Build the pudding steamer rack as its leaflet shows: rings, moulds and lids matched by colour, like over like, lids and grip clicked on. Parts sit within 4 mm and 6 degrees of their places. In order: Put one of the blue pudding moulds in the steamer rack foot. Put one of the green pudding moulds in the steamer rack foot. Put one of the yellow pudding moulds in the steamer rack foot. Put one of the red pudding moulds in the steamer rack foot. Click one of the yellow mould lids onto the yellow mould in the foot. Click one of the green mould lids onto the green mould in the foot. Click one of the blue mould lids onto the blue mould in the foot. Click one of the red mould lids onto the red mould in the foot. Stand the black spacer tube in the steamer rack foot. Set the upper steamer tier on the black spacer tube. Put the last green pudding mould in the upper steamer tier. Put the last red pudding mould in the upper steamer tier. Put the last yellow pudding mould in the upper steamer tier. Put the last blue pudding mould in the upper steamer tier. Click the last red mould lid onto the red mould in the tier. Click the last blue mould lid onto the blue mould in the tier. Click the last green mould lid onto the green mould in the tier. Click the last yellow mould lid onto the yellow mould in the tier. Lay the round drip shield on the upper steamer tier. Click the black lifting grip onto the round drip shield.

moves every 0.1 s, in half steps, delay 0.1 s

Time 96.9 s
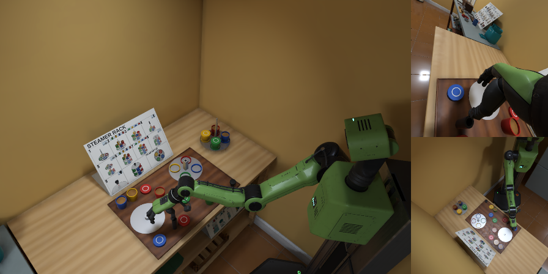C543 R463786424500600500402500483068t515505624i524589625m506588625r490540566e558750431

R501500502
R501500502
hold
hold
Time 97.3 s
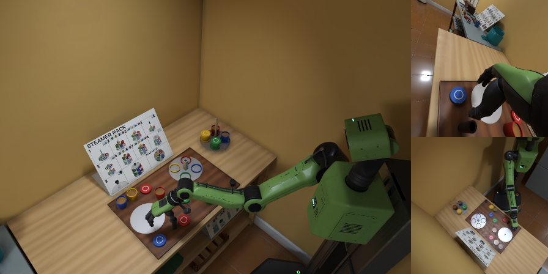C543 R463786423500600500402500481068t515505624i524589625m506588625r490540566e558750430

hold
R497510490500498500500
R493522480500496500500
R488536467500492500500
